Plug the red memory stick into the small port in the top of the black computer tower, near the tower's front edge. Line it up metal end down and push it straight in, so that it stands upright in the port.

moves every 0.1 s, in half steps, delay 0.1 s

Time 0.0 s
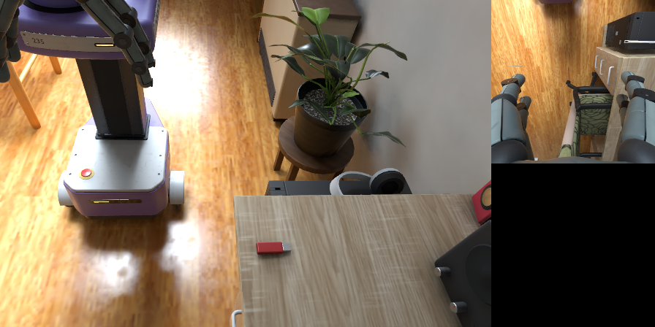C550 R459563330500600500600500509126t518426647i518574647m482574647r482426647e429464399

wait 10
R506504499503506497500t500506500i500494500m500494500r500506500
R516510496507512494500t500512500i500489500m500489500r500511500
R531518491512518489500t500511500i500489500m500489500r500511500
R542526486517524486500t500509499i500490499m500490499r500511499
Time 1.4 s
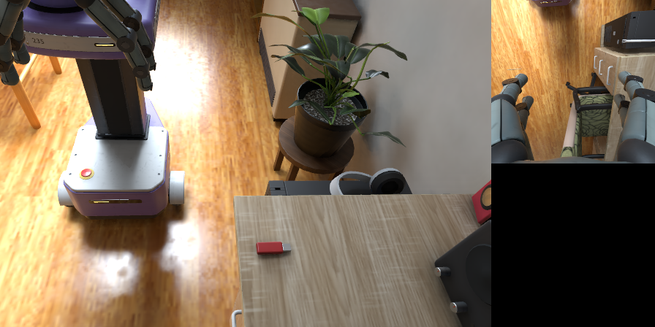C550 R462564330503600504600497503114t518435647i518565647m482565647r482435647e430466395

R546530485519528485500t500506500i500489500m500489500r500511500
R546530485517530486500t500505500i500489500m500489500r500511500
R546528485517528484500t500506500i500488500m500488500r500512500
R546530485519528483500t500507500i500489498m500489498r500511498
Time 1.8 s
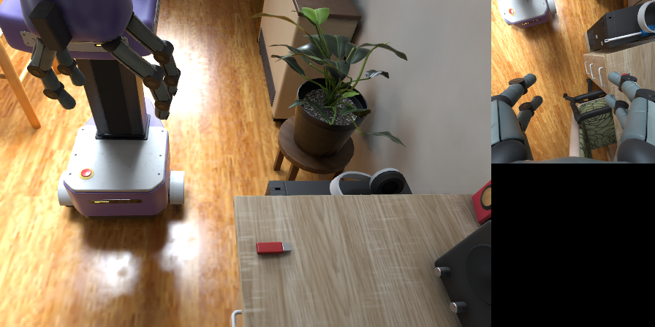C550 R472571327516597515597487480093t518443647i518552647m482552647r482448647e434472384

R546530485519530483500t500508500i500489493m500489493r500511493
R546528485517530484500t500508500i500488488m500488488r500512487
R543528484517528484500t500508498i500487486m500487486r500512486
R545530483517528484500t500509494i500496493m500496493r500504493
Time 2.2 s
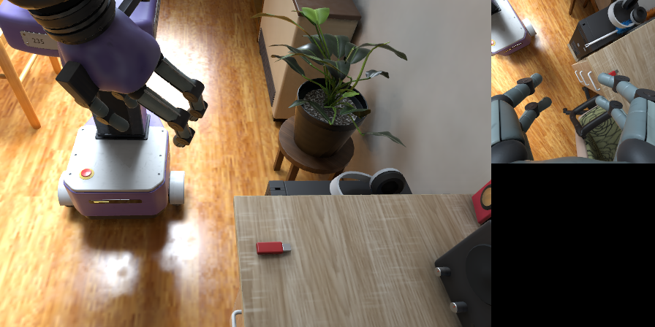C550 R483577324532592523588480457068t518453647i518536638m482536638r482464637e436479374

R543530482517528484500t500509491i500496495m500496495r500504496
R543528482517528484500t500510488i500498498m500498498r500502498
R543530484519528483500t500511493i500497499m500497499r500503499
R543530484519528483500t500511500i500487495m500487495r500513495
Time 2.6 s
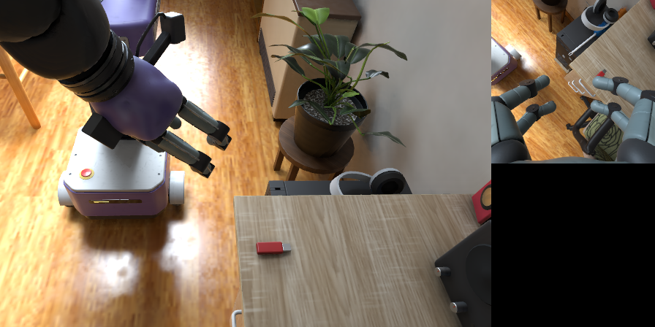C550 R493584320548583527574478436049t518466636i518531631m482531631r482469631e436486366

R540532485517530484500t500497501i500499500m500499500r500501500
R540532485517530484500t500498495i500502500m500502500r500498500
R540534485517528484500t500499495i500504501m500504501r500496501
R538536485517528484500t500502496i500503501m500503501r500497501
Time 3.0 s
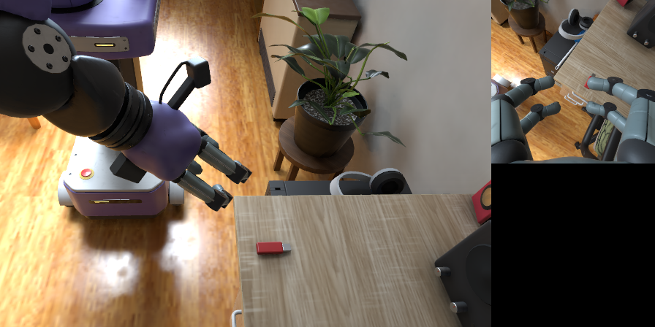C550 R503591316563573525555480419044t518468633i518528630m482528630r482472630e436494358

R536538486517530486500
R534540488519530485500e499540471
R530542489519528483500i500501500m500501500r500499500e496542472
R526542490517528484500
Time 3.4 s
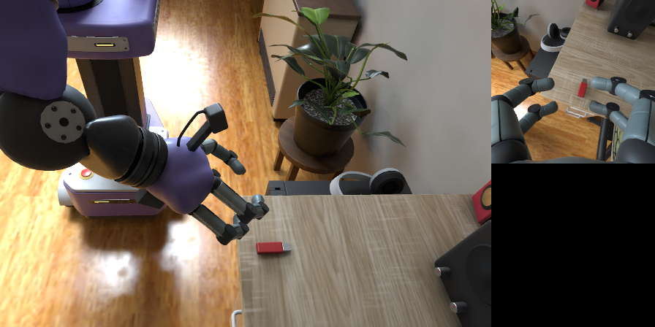C550 R511598313575563520536487408043t518470631i518529631m482529631r482471631e435501353

R519536494517530484500
R513530495517528484500
R507520496512520489500
R504512499507512494500
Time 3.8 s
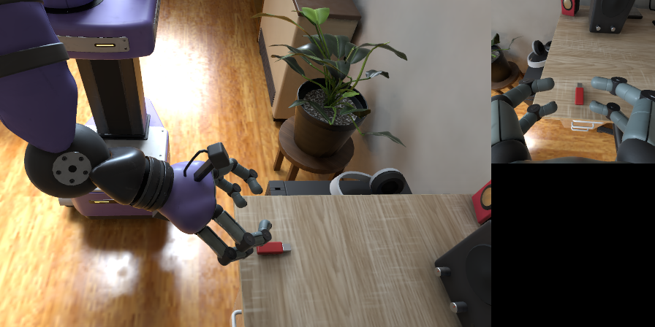C550 R516606311585551511514497401044t518470631i518530631m482530631r482470631e432510347

R502504501503506497500
R500500500
hold
R500500500
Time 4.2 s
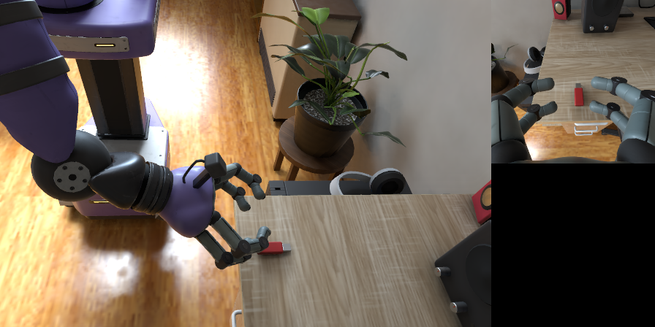C550 R516608311587549507509500400044t518470631i518530631m482530631r482470631e430511346

Rt500504500i500497500m500497500r500503500
R504504499t500503500i500496499m500496499r500504499
R510508498t500508498i500488496m500488496r500512496
R519516495t500500499i500498499m500498499r500502499
R525524494t500505498i500492497m500492497r500508497
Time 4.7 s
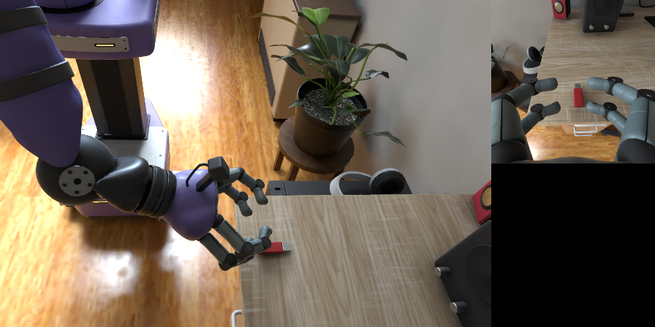C550 R518609310587549508509500400031t518476630i518523629m482523629r482477629e431513346

R527530494t500498501i500504502m500504502r500496502
R525530494
R518530496
R510528498
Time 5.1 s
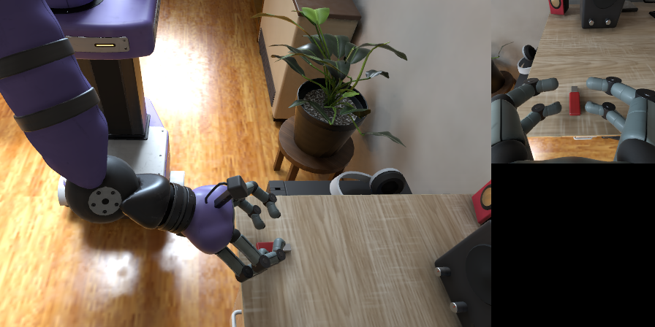C550 R524617309587549508509500400035t518474630i518525630m482525630r482475630e436521343

R504520499
R502512500
R500508500
R500508500
